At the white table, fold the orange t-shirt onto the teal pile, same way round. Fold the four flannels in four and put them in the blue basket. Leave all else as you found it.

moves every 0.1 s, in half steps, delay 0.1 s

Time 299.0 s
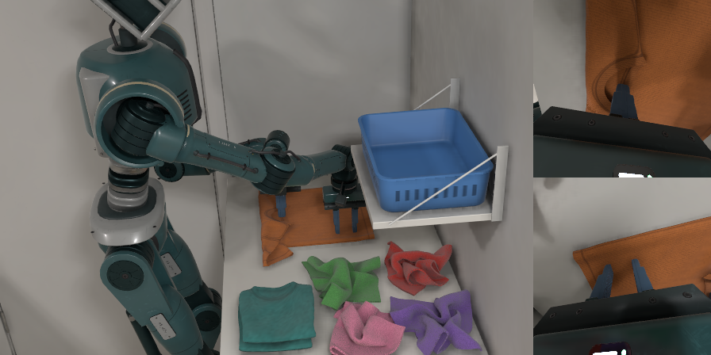C529 R532773662500600499400500498034e487693607 L491771686500600500600500502000e418730699

R498504500
L500502500
R500504500
L500502500
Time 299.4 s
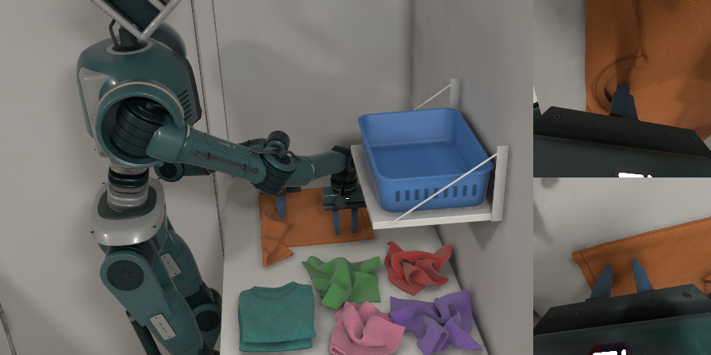C529 R532773662500600499400500498034e487693607 L491771686500600500600500502000e418730699

hold
hold
L496502500
L490502499
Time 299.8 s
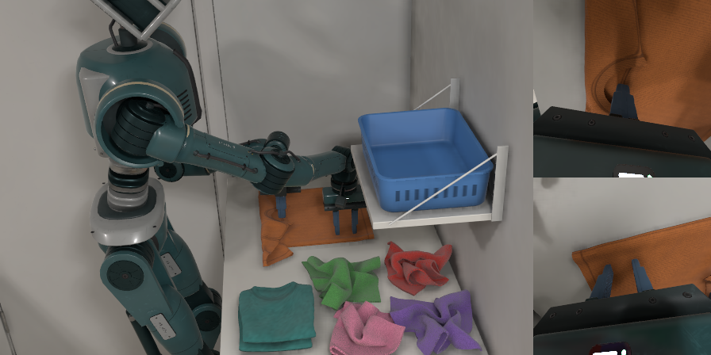C529 R532773662500600499400500498034e487693607 L491771686500600500600500502000e418731699

L484502501
R500502500 L478502501
L474502500
R500504500 L472502500
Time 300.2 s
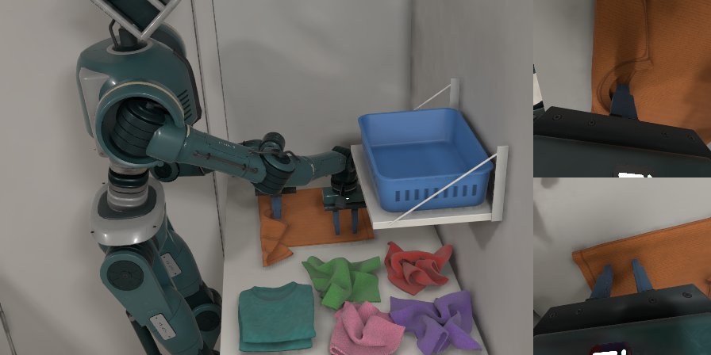C529 R532773662500600499400500498034e487693607 L486772686500600500600500502000e413731699

L472504500
R500502500 L472504500
L472504500
L472504500
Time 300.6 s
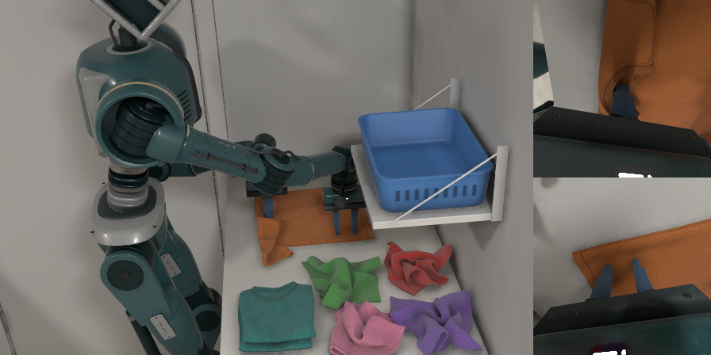C529 R532773662500600499400500498034e487693607 L480772686501600500600499502000e407730700

L470504498
L468504496498500502500
L468502496
L468504498
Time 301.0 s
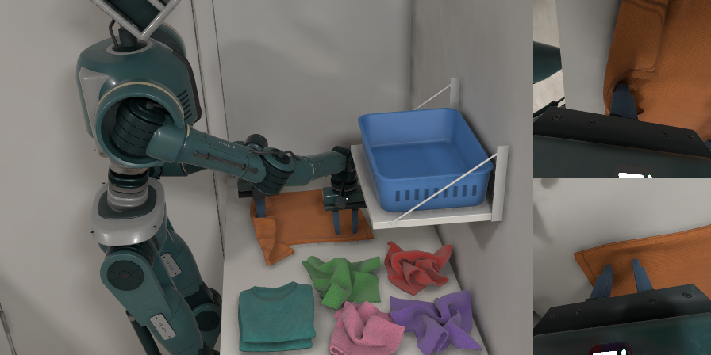C529 R532773662500600499400500498034e487693607 L475772686501600499600499502000e401729700

L470504500
L468502498
L464504494
L464504492
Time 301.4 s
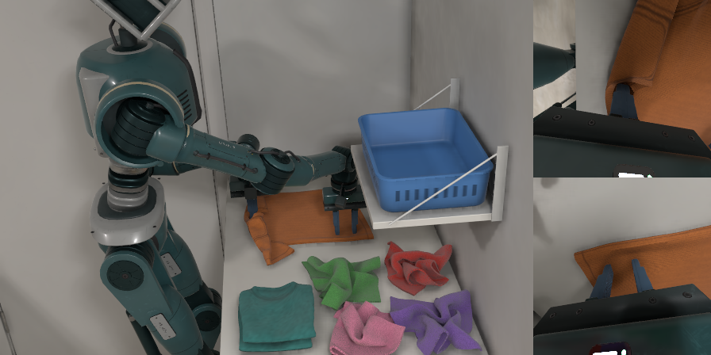C529 R532773662500600499400500498034e487693607 L470772687501600500600499503000e396728701

L463504487
R500500500 L504500500500500500500
R500500500
hold
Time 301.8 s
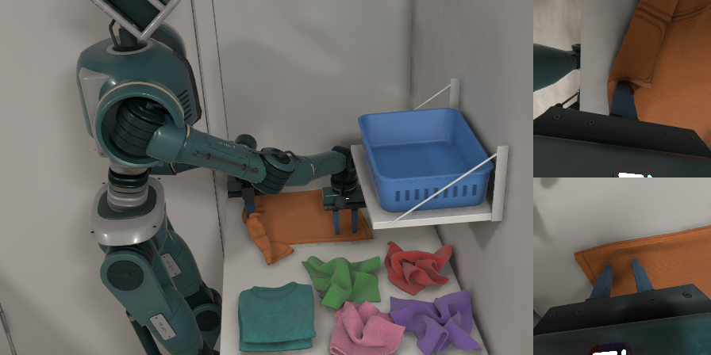C529 R532773662500600499400500498034e487693607 L470772688501600500600499503000e396728701

hold
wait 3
Le508502529
Le514502557
Le519500569
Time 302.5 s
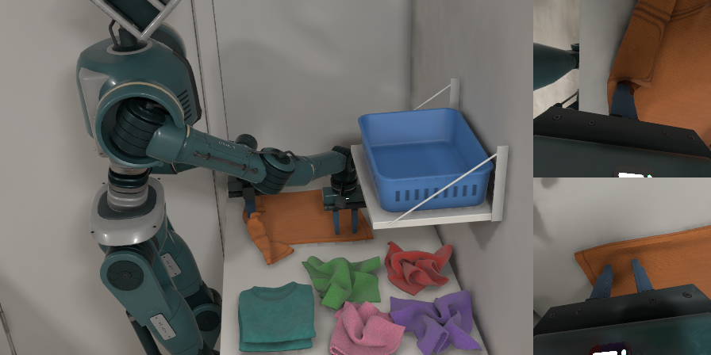C529 R532773662500600499400500498034e487693607 L470772687501600500600499503000e397728706

Le523496568
Le524494564
hold
Le507498517
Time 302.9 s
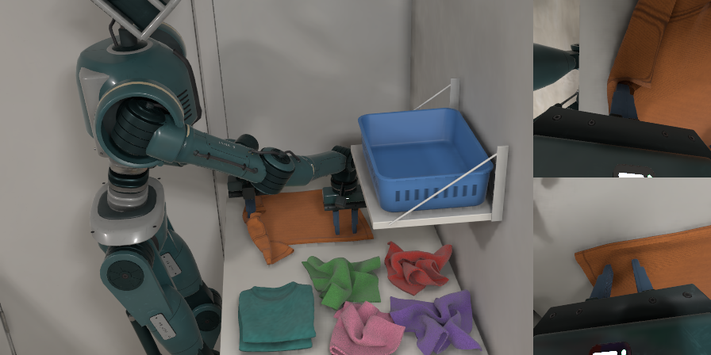C529 R532773662500600499400500498034e487693607 L470772687501600500600499503000e401728718

hold
hold
hold
R494492504
R485484509
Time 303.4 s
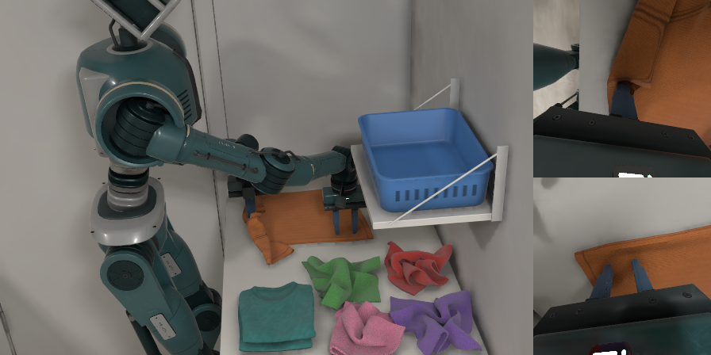C529 R531773662500600499400500498034e487693607 L470772687501600500600499503000e401728719

R473480518
R462486525
R456492535502500500500
R455498537
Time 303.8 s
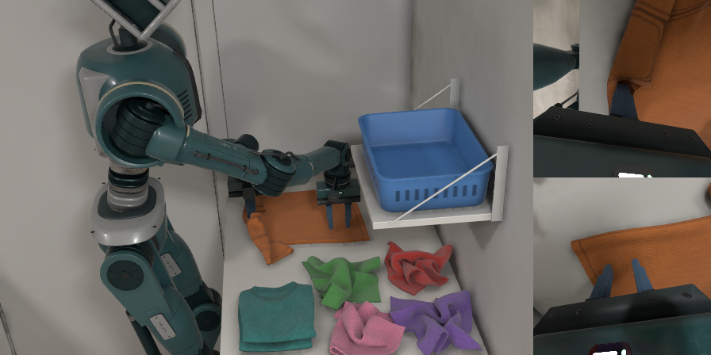C529 R525770666500600500400500498034e487694605 L470772687501600500600499503000e401728719

R457502537
R460506535
R466512528
R477516518
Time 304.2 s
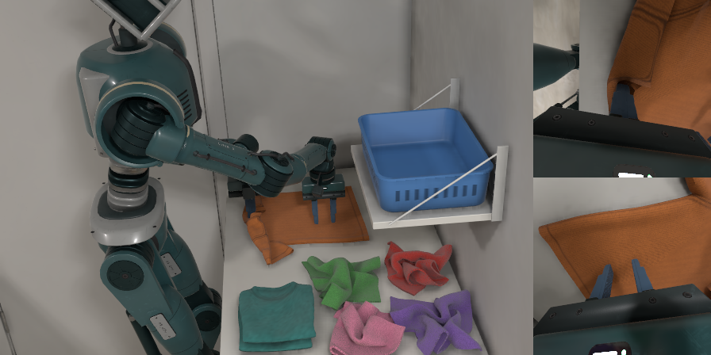C529 R516771674500600500400500498034e485695609 L470772687501600500600499503000e401728719

R489512507
hold
R500500500
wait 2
R500502500
R500504500
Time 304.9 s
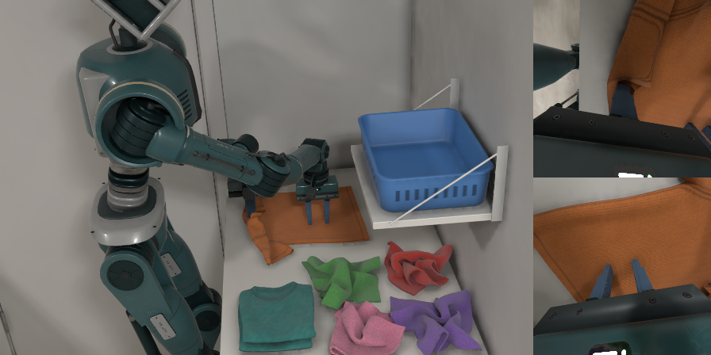C529 R514772675500600500400500498034e484696610 L470772687501600500600499503000e401728719

R500506500
R500508500
R500508500
R500506500
